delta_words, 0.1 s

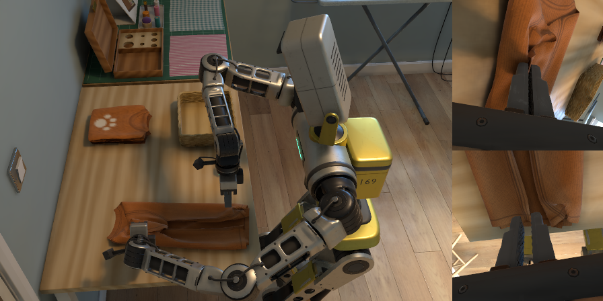R 8 1159 908, 2 99 -17, -5 17 98, 10. L -255 1236 844, -12 64 75, -1 -76 65, 2. Base. Camera 1271, 0 72 69, 100 0 0

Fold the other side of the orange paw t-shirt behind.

L right 1 up 7 away 3 tipnear 3 tipleft 1 open 2
